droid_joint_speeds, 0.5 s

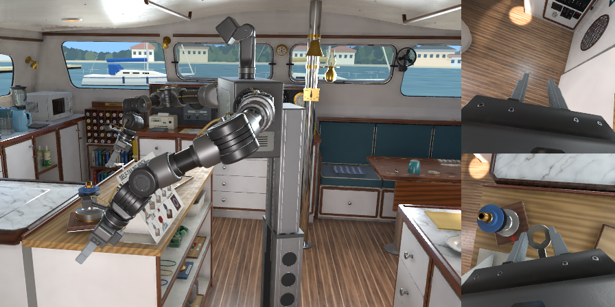R joints 82 51 -89 107 -66 -30 -43, 596 -334 230, 50 2 -87, 3 -100 0, 43. L joints 86 71 -113 96 -24 -13 -81, 592 499 192, 63 -11 -77, -17 -99 0, 37. Torso joints 933. Camera 404 1560 707, -18 -96 -23, -98 18 1

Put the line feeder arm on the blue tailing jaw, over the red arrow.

[0.07, -0.56, 0.00, -0.44, -0.03, 0.06, -0.05, 0.71, 0.01, 0.00, 0.00, 0.01, -0.01, 0.00, 0.00, 0.66, -0.003]
